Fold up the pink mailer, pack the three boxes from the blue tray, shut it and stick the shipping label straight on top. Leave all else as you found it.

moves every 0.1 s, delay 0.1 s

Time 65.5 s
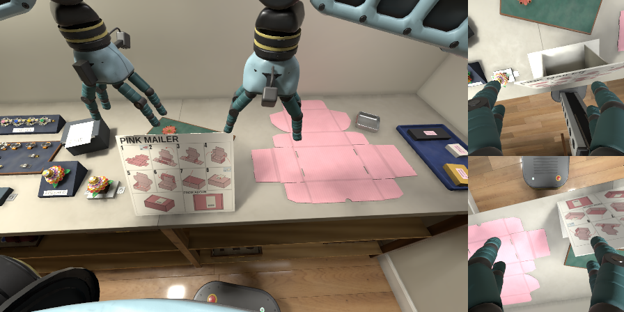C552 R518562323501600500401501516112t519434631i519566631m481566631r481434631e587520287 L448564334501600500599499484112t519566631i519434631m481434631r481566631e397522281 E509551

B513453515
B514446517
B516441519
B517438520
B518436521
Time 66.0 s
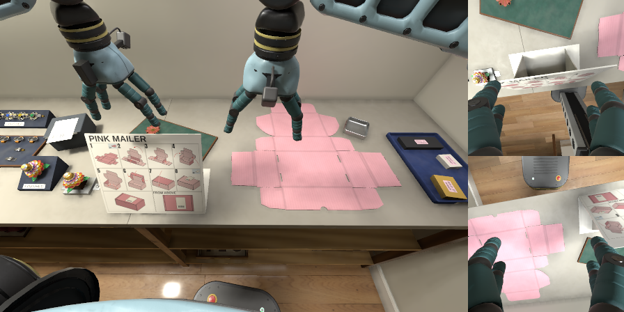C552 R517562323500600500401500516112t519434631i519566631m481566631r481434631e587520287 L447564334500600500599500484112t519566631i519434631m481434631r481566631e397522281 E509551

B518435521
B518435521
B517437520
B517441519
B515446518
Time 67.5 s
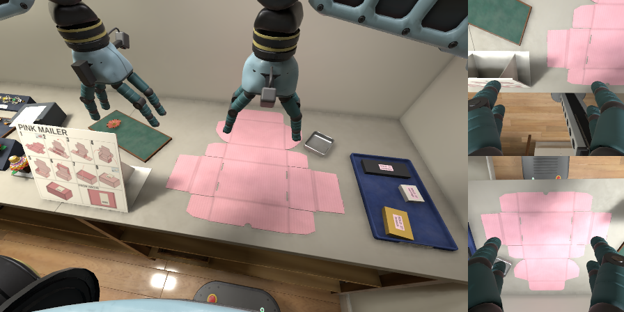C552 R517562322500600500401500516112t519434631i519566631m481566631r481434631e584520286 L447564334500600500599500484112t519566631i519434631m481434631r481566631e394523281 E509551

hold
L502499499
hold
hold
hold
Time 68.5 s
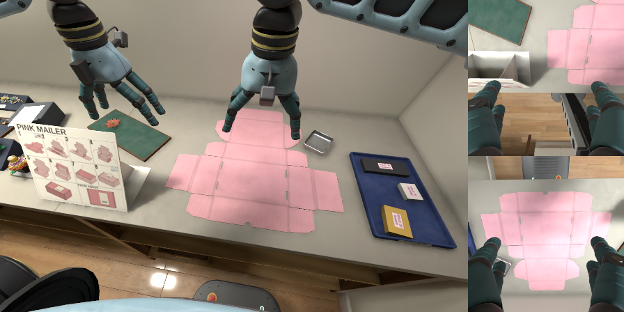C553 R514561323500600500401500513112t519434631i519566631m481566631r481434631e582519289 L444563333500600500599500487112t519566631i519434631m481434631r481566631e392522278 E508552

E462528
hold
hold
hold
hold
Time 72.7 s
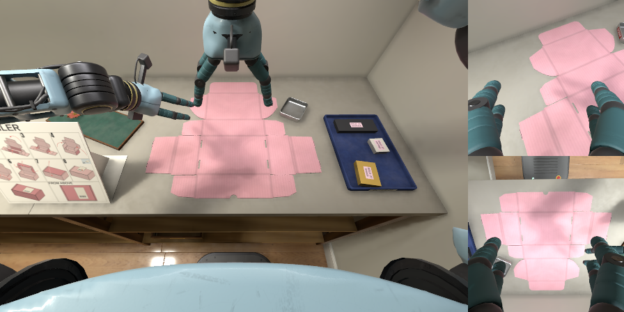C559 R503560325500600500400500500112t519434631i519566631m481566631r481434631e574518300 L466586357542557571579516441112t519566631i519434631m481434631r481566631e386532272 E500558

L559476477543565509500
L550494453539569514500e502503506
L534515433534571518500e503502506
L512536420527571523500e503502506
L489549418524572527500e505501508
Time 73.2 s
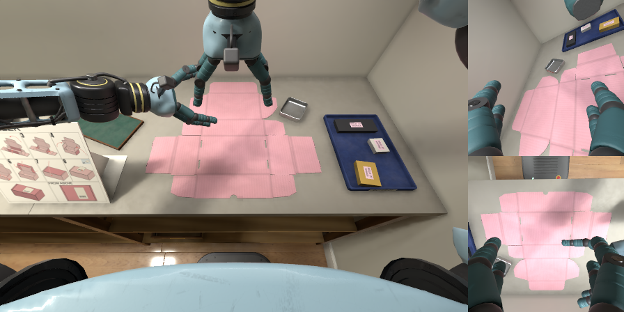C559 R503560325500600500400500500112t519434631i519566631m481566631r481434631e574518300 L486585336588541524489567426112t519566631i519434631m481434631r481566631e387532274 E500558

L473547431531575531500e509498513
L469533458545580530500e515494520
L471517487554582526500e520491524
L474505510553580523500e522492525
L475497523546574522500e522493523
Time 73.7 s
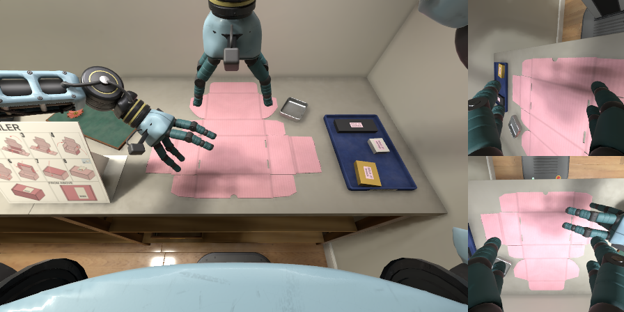C559 R503560325500600500400500500112t519434631i519566631m481566631r481434631e574518300 L475600317559577476427564525112t519566631i519434631m481434631r481566631e393530281 E500558

L477491530538566521500e521494521
L480487532531557520500e519495518
L484484531525547518500e516497515
L487483527519537516500e513499512
L491485522514527514500e510499509
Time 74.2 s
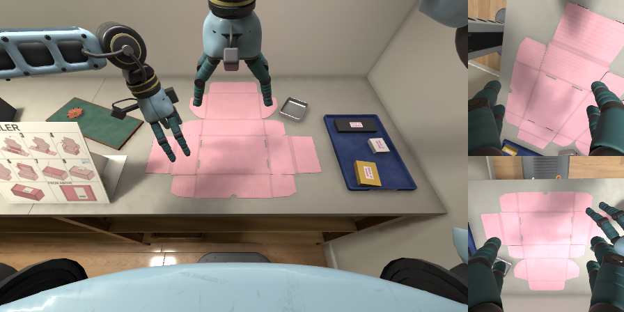C559 R503560325500600500400500500112t519434631i519566631m481566631r481434631e574518300 L464596331513599490478513597112t519566631i519434631m481434631r481566631e400528288 E500558

L494488516510519510500e508499507
L497492509506511506500
hold
hold
hold
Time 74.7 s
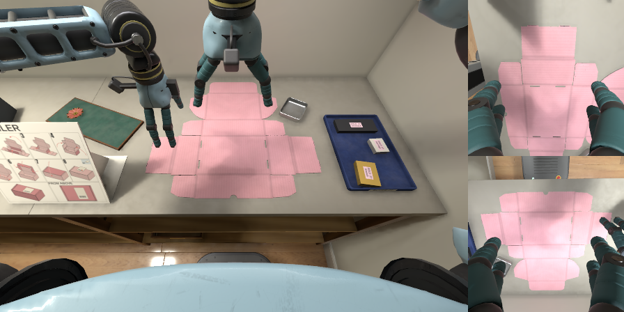C559 R503560325500600500400500500112t519434631i519566631m481566631r481434631e574518300 L461593337500600500500500600112t519566631i519434631m481434631r481566631e402528289 E500558

hold
hold
hold
L502499498
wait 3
R516515496500502504500t500503500i500497500m500497500r500503500 L508502499t500497500i500504500m500504500r500496500
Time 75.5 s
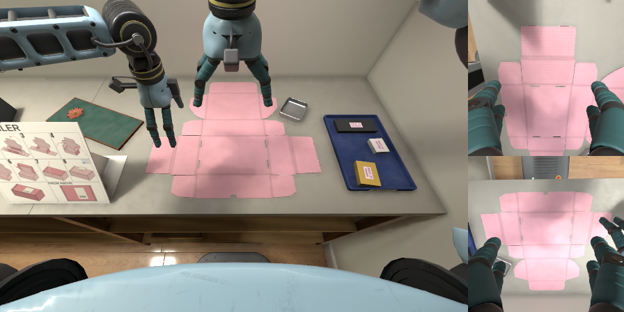C559 R503560325500600500400500500112t519434631i519566631m481566631r481434631e574518300 L461593337500600500500500600112t519566631i519434631m481434631r481566631e402528289 E500558

R532531493500504509500t500512500i500488500m500488500r500512500 L516506499t500488500i500512500m500512500r500488500
R544542491500505512500t500512500 L523509499t500488500i500512500m500512500r500488500
R548543491500505512500t500511500i500489500m500489500r500511500 L525509499t500489500i500511500m500511500r500489500
R546543490501505512500t500511499i500490499m500490499r500510499e559530476 L524509499t500498501i500504501m500504501r500496501
R544543490501505511500t500511496i500489498m500489498r500511498 L522509498501500500500t500488501i500518501m500518501r500482501
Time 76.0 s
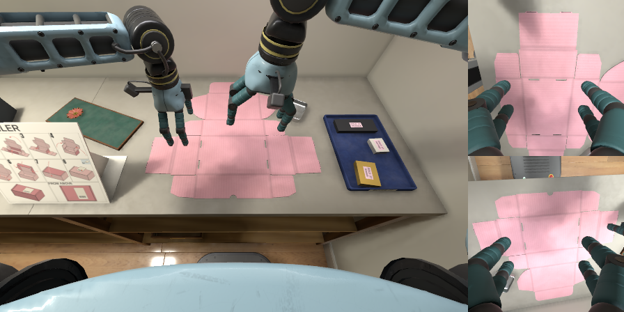C559 R521579322482598502402482507081t519453631i519549631m481549631r481451631e599529294 L471596337500600500500500600088t519552632i519448632m481448632r481552632e407528294 E500558

R543543490501506511500t500511489i500489493m500489493r500511493 L521510498t500497499i500503499m500503499r500497499
R543543490501506511500t500517483i500486486m500486486r500514486 L521509498t500499499i500501499m500501499r500499499
R544543491501505511500t500514485i500484483m500484483r500516483 L522509499t500495499i500508499m500509499r500491499
R543543491501505511500t500511489i500487486m500487486r500513486 L522510499t500501500i500498500m500498500r500502500
R537543490501504510500t500503496i500491490m500491490r500509490 L521514500
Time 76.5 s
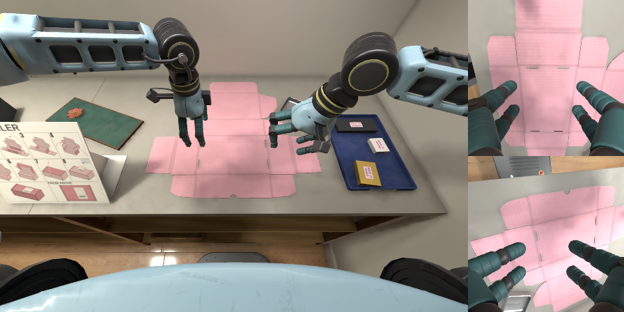C559 R538597319466594505407466514041t519473612i519530615m481530615r481470615e621544274 L480600337500600500500500600072t519545631i519457632m481458632r481542632e415530299 E500558

R529543490501504507500t500502497i500497496m500497496r500503496 L520519500
R517542491501502504500i500498497m500498497r500502497 L518527501i500497499m500497499r500503499
R507542491t500502499i500498499m500498499r500502499 L516534502
R501541491t500504498i500493497m500493497r500507497 L516538502
R499538491t500502499i500498499m500498499r500502499e499506503 L515536502e521516510
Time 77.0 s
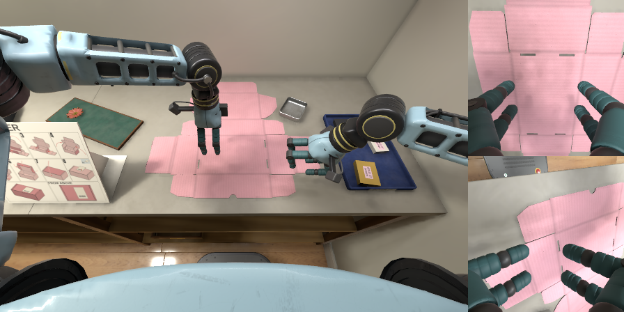C559 R546617315459591507410459517032t519476609i519524610m481524610r481476610e627552263 L488613338499600500499500600081t519549631i519452631m481452631r481548631e424536304 E500558

R499525493t500499500i500501500m500501500r500499500 L510524500
R499511496 L504511500
R499502498
hold
hold
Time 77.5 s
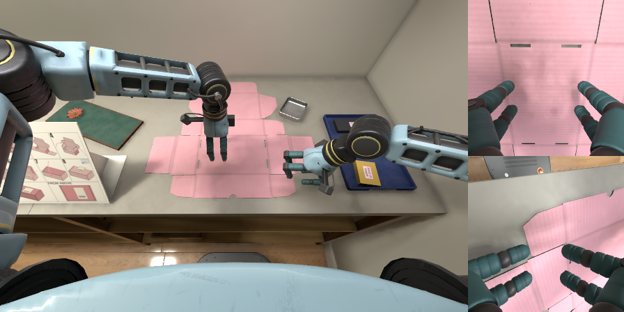C559 R546623313460591508410459517033t519475609i519525610m481525610r481475610e626552264 L491620338500600500500500600081t519549631i519452631m481452631r481548631e427538305 E500558

hold
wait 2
L498499499
hold
R498499499 L498500499
hold
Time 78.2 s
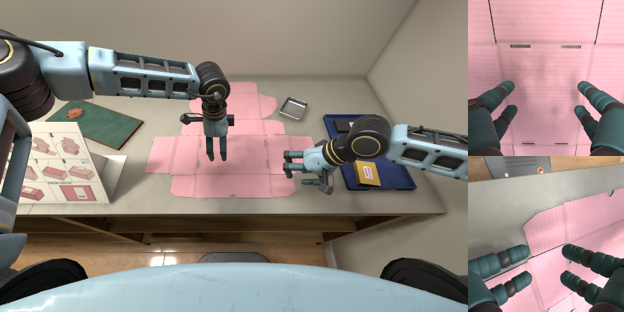C559 R546623313460591508410459517033t519475609i519525610m481525610r481475610e626552264 L491620338500600500500500600081t519549631i519452631m481452631r481548631e427538305 E500558

hold
hold
R500505499 L499514499
R500510499 L499527499
R500511499 L499532499
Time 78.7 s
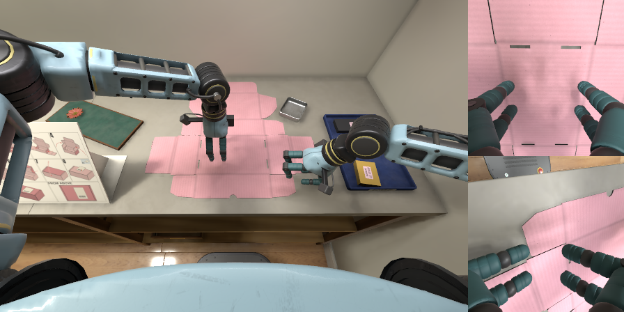C558 R546624314460591508410459517033t519475609i519525610m481525610r481475610e626553264 L491623338500600500500500600081t519549631i519452631m481452631r481548631e427540306 E500558

R500508499 L500526499
L499516499
hold
hold
R499500501
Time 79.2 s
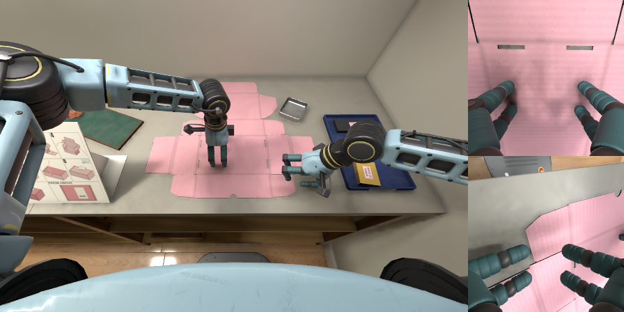C558 R546627314460591508410459517033t519475609i519525610m481525610r481475610e626554265 L491630339500600500499500600081t519549631i519452631m481452630r481548631e429544307 E500558

Li500499501m500499501
hold
hold
R494499495 L495506494m500500501
R490499491 L490506490
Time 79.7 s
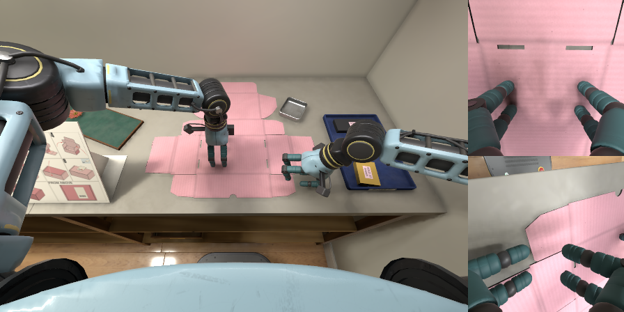C558 R546627314460591508410459517033t519475609i519525610m481525610r481475610e626554265 L491630339500600500499500600081t519548631i519451631m481451631r481548631e428544307 E500558

R487499488 L486506486
R486499488 L483506486t500499500
R489499491 L487506489t500498500i500498500m500497500
Li500498500
Lm500496500
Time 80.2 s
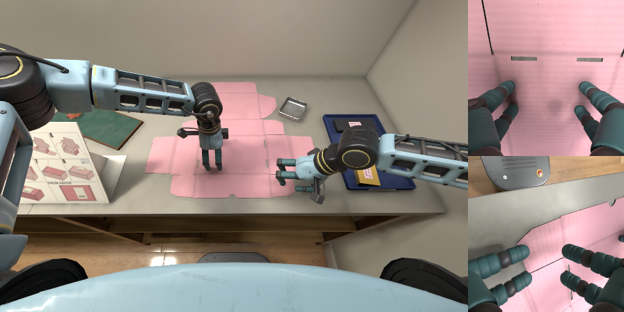C558 R541627309460591508410459517033t519475609i519525610m481525610r481475610e625554267 L487630335500600499499501600082t518550631i519452631m481453631r481548631e423542305 E500558

Lt500498500i500498500
Lt500497500i500498500m500496500
R500500501
R507501507 Li500497500m500496500r500501501
R514503513 Lm500495500
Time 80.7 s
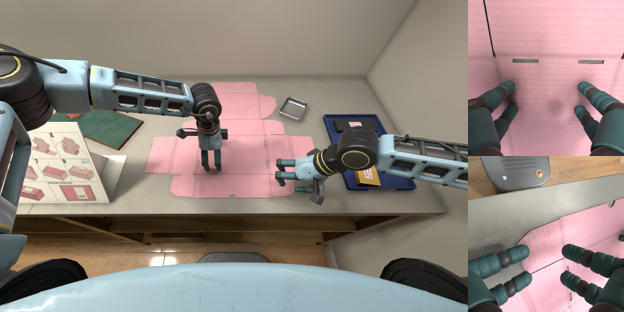C558 R542627310460591508410459517033t519475609i519525610m481525610r481475610e625554266 L486630335500600499499501600081t518549631i519452631m481453631r481548631e423542305 E500558

R512512511
R505520507
R500517502 Lt500501500r500501500
R498508500 Lm500495500
R493501499
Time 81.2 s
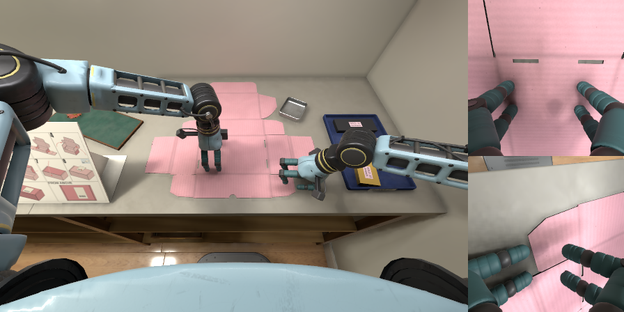C558 R545633313460591507410459517033t519475609i519525610m481525610r481476609e625555267 L486630335501600500499500600080t518548631i519451631m481452631r481548631e423542305 E500558

R489500499 Lm500495499
R489500500
Rr500499500 Lm500495499
Lm500499500r500501500
R496500500 Lm500503500
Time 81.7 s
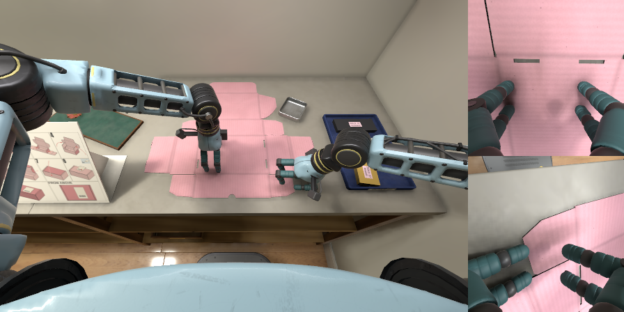C558 R543633314460591507410459516034t519475610i519525610m481525610r481475609e623556269 L486630335500600500500500600081t518548631i519451631m481449631r481549631e423542306 E500558

hold
R495500500 L497506498
R491500497 L493506495
R486500493 L488506491r500500501
R483500490 L485506489
R483500490 L484505488m500501501r500498501
R488500493t500501500e497499506 L488505491r500496501
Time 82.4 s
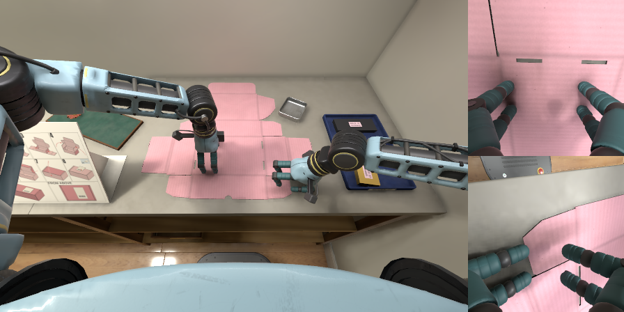C558 R539633311460591507410459516034t519475609i519525610m481525610r481475609e623556271 L482630332500600500500500600081t518549631i519451631m481451631r481552631e419541304 E500558

Lr500495501
Lt501500501i500499500r500494500
Lr500494500
Li500501500m500500501r500494500
R497500499500501500500 L498506498r500496500
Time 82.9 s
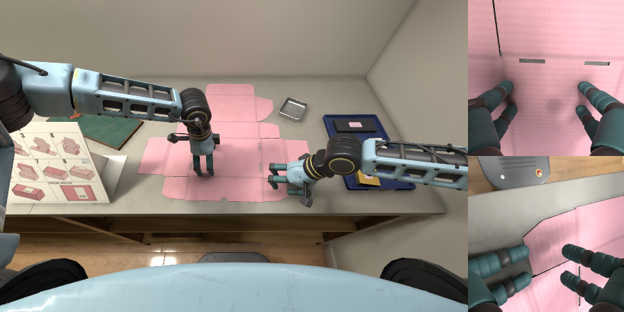C558 R538633310460591507410459516034t519475609i519525610m481525610r481475609e622556272 L481630331500600500500500600083t519549631i519450631m481452631r481548631e418541303 E500558

R496500500500502500500 L498509498m500499501
R495500500499503500500 L498511498t500499500
R495499501496503501500t500501500
R495499501492502502500 Lm500498501r500499500
R495498502487501503500 Lr500500501
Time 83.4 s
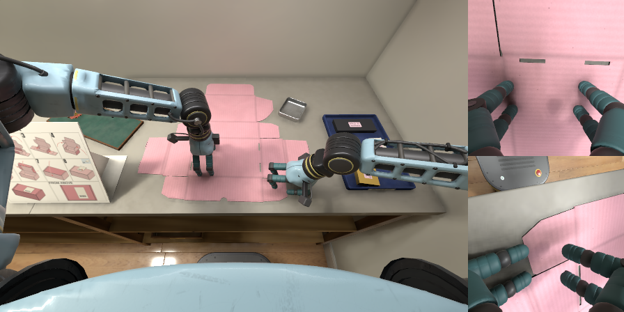C558 R537633310460591504411460521035t519474611i519525610m481525610r481475609e622556274 L481630331500600500500500600083t519549631i519451631m481452631r481547631e417542304 E500558

R496497502482501504500t500503499 L498511498i500501500
R495496502479500505500t500503498 Lr500501501
R495496501477500505500t500504498 Lt500498501
R494495501477499505500 Lt500498500
R493495501478497505500t500504498 Lm500497501r500502500
